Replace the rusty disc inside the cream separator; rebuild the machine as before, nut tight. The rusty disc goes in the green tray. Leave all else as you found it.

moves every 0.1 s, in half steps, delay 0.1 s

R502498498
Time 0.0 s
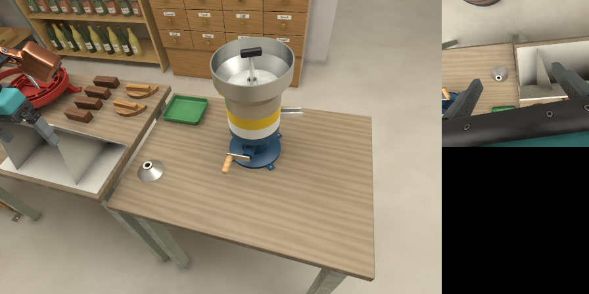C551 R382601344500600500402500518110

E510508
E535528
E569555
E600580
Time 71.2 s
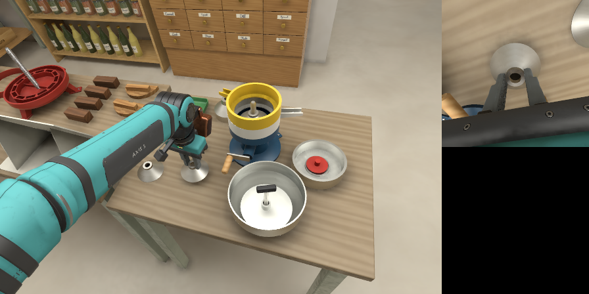C551 R456672368499600500410500543028

R499516498
hold
hold
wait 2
R499500498500500500518
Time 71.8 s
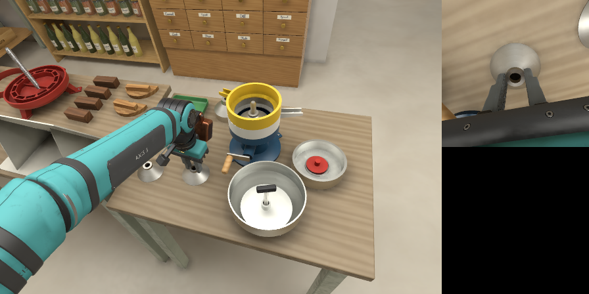C551 R456674368500600500410500543028

hold
hold
hold
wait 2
R499482498
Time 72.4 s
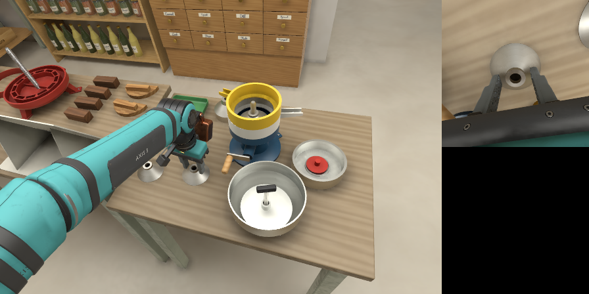C551 R456674368500600500410500543046

R500464500
R500430504
R502400513
R509378520
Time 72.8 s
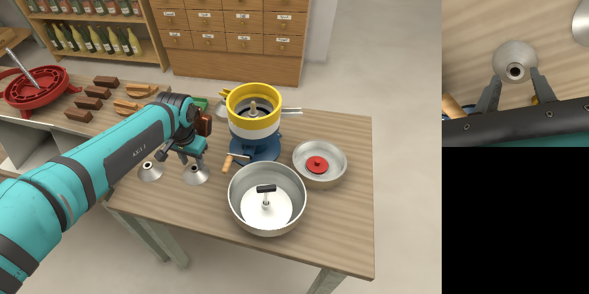C551 R456665369500600500410500543046

R518366529
R533366533
R544368537500502500500
R560374538
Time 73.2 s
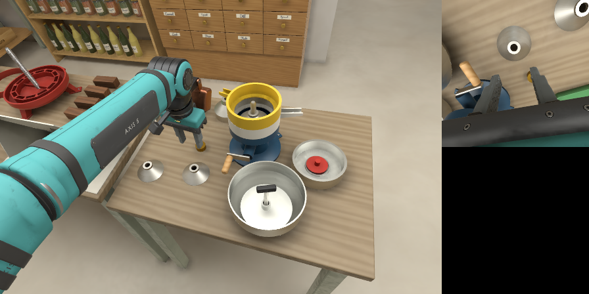C551 R461643375500600500410500543046

R574382538500504500500
R590394539500506500500
R601406538499508498500
R615424537
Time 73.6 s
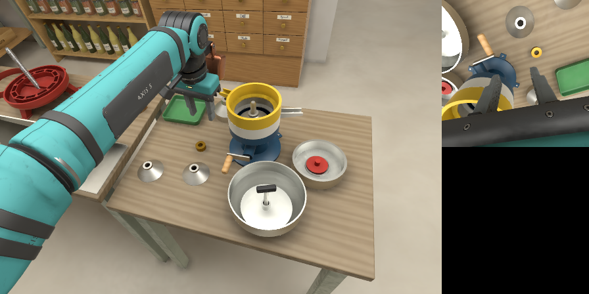C551 R477623382500600500411500546046

R625446537499506498500
R631478535500506500500
R629510533
R601548526
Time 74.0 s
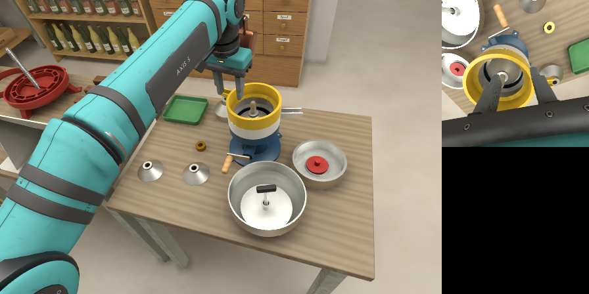C551 R496619387500600500413500549046

R567578517
R532594507
R513594502
R503578498
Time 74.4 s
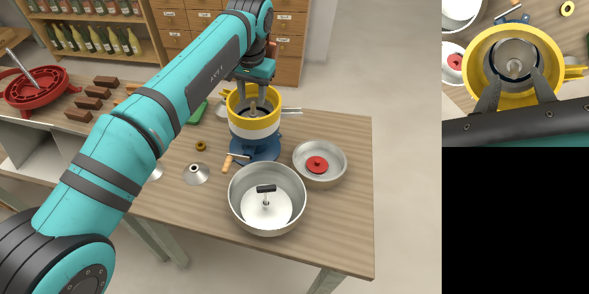C551 R505633390500600500413500549046

R499556498
R499530498
R497512499
hold
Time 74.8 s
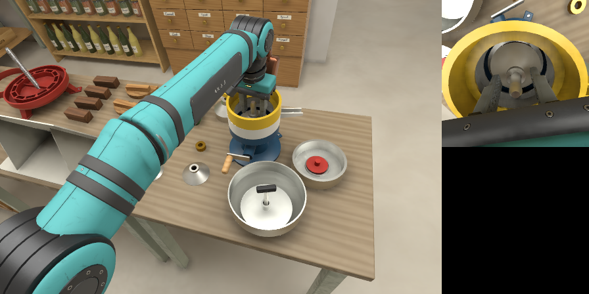C551 R505641390500600500413500549046

hold
hold
R499496498500502500460
R499496498500502500460
R499496498500500500460
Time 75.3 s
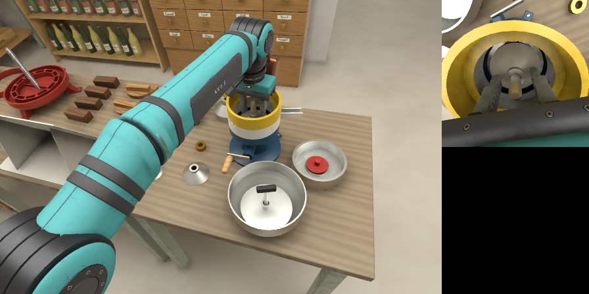C551 R505641390500600500413500550030

hold
R496496498
R496484498
R496468498
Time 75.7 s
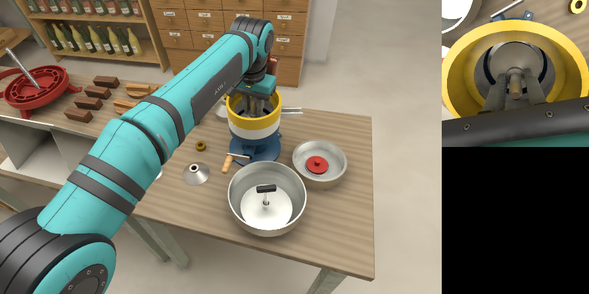C551 R505640390500600500413500549028

R497440499
R497416499
R497398499
R499392498
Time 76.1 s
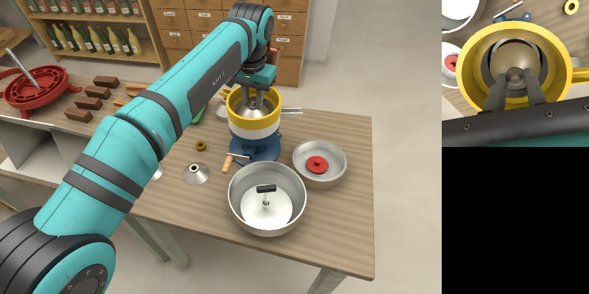C551 R505626390500600500413500549028

R506398499
R519408501
R550424504
R585440507500498500500
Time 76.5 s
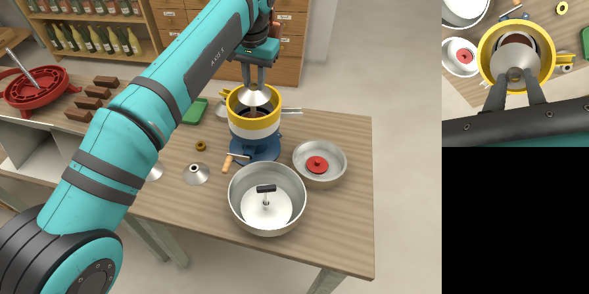C551 R508613390500600500413500549028

R613470509
R626500512
R629528510500498500500
R626546508499496498500
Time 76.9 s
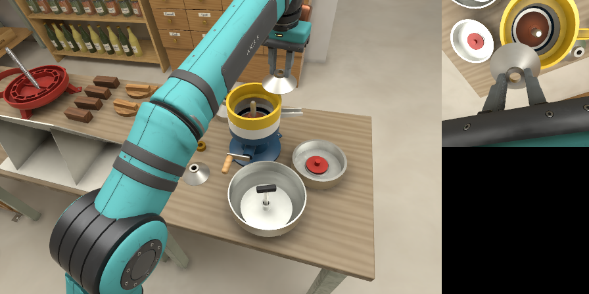C551 R528611392499600500412499548028

R619562505
R614572504501496497500
R607582504
R599590504502496499500
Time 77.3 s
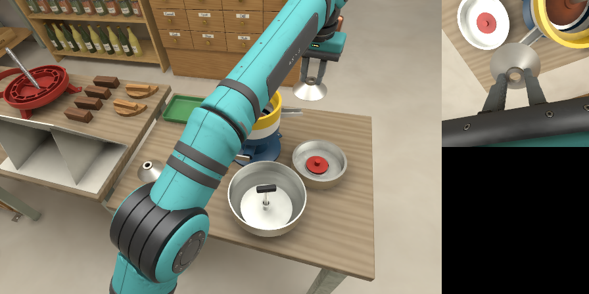C551 R548623394500600500411500546028

R590598503500496500500
R583606500
R572614500500498500500
R562618498
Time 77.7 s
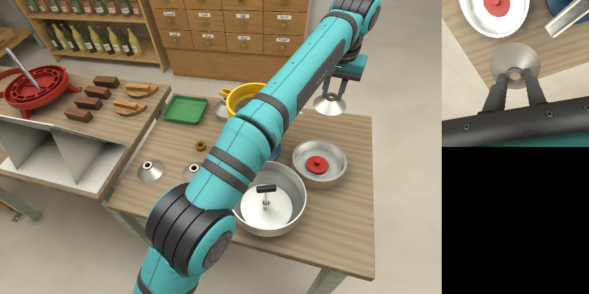C551 R564644394499600500411499545028

R549624500501496497500
R535624498
R521616498
R510602497500498500500
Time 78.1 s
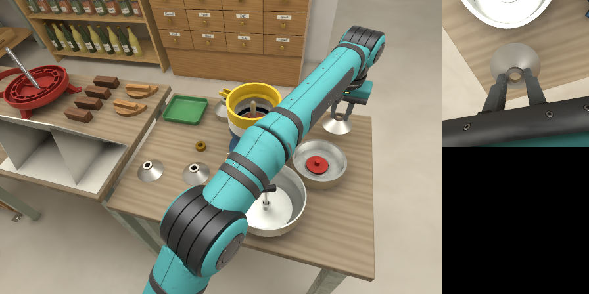C551 R570662394500600500410500543028

R504576498
R499552498
R499526498
hold
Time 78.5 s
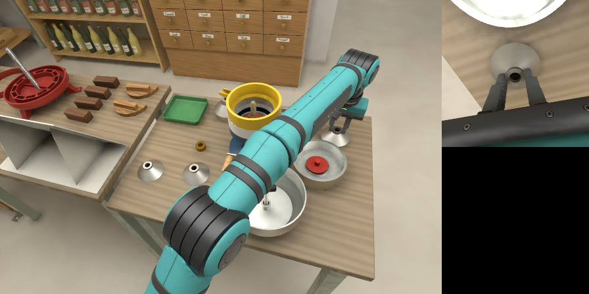C551 R571674394500600500410500543028

hold
hold
R497496499500500500518
hold
hold
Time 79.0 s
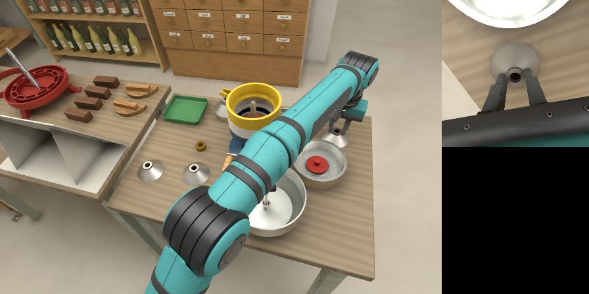C551 R571674394500600500410500543046

hold
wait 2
R499482498
R497464499
R486432498500502500500
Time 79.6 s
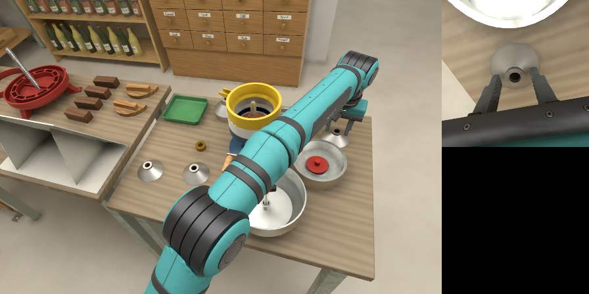C551 R571673394500600500410500543046

R471406498
R453386498
R437378499500502500500
R426378498500504500500
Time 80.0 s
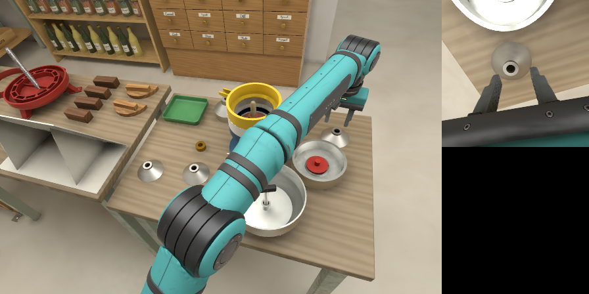C551 R566658394500600500410500544046

R417378498
R407386497500504500500
R401390494500504500500
R394398493500504500500
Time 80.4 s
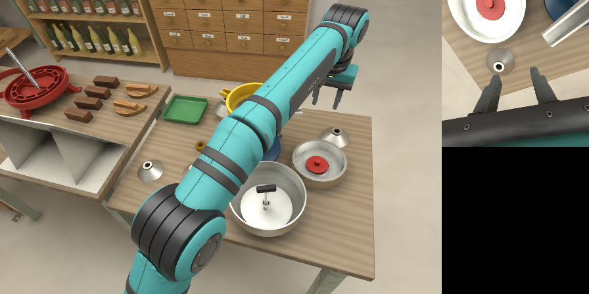C551 R552638394500600500411500546046

R390406491500504500500
R382416490500504500500
R375426487500504500500
R367444485500504500500
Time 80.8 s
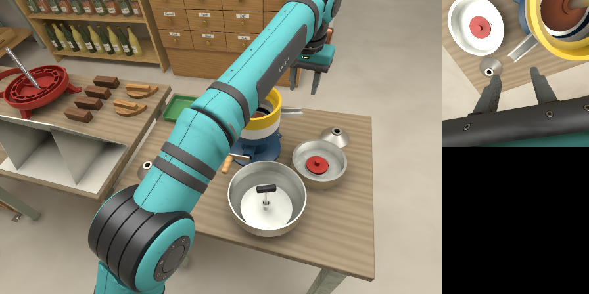C551 R534623393500600500412500548046

R366466484
R372502484
R388538484501502502500
R422568488
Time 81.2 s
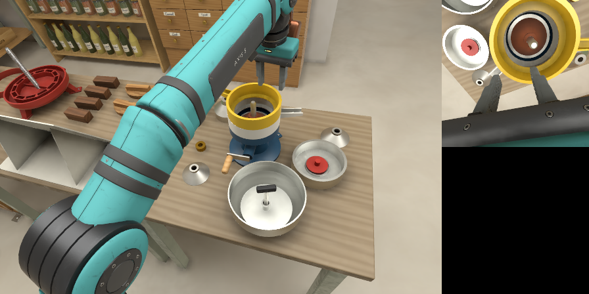C551 R512619391500600500413501549046

R458586494
R483594498500500500500
R495594499
R496576498
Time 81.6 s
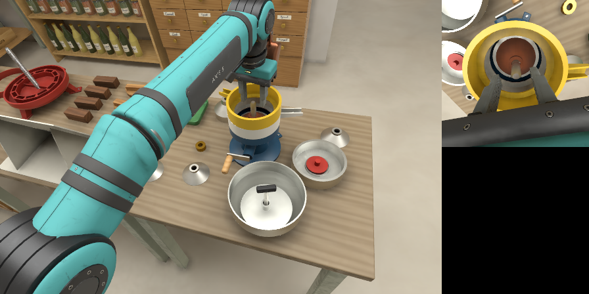C551 R505634390500600500413500549046

R498552497
R496528498
hold
R497500499
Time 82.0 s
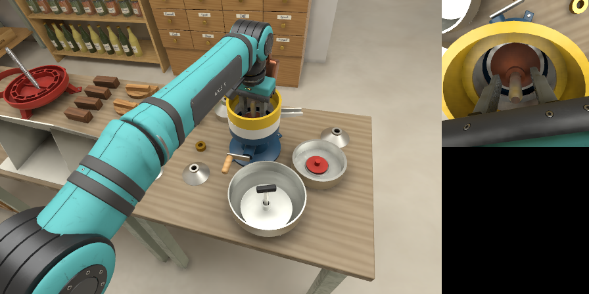C551 R505643390500600500413500549046

R499496498
hold
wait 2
R497496499500500500460
R497496499500500500460
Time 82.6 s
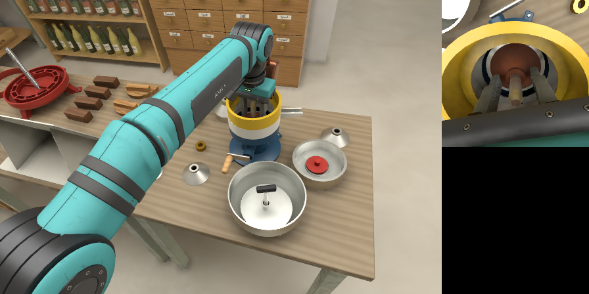C551 R505643390500600500413500549045

R497496499500500500466
hold
hold
R499482498
R499464498
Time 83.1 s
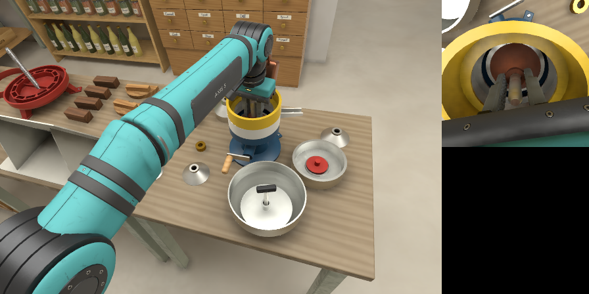C551 R505642390500600500413500549028

R499434498
R496410498
R496394498
R495388498
